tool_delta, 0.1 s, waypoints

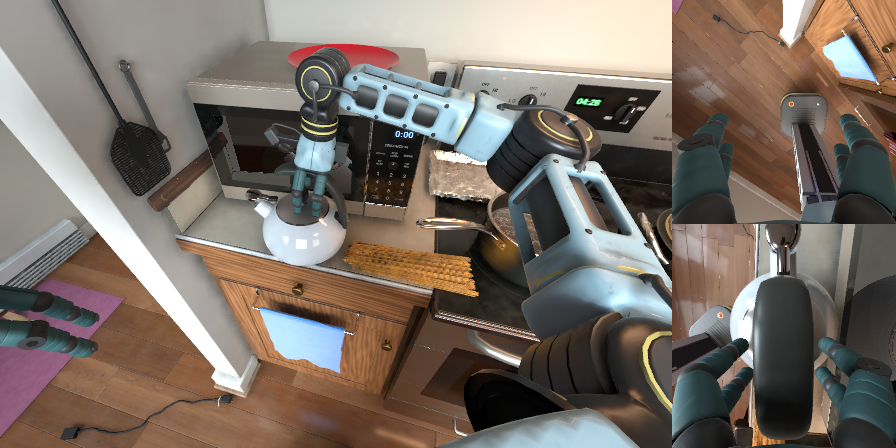R -47 344 437, -14 99 2, 16 0 99, 72, tips 18 -45 131, 19 44 131, -19 44 131, -19 -43 131. L -321 282 96, 0 100 0, 87 0 50, 112, tips 19 66 131, 19 -66 131, -19 -66 131, -19 66 131. Camera 480, 0 70 72, 100 0 0

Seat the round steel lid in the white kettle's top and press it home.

R508499444500500502503t500499500i500502500m500502500r500498500 L500500500
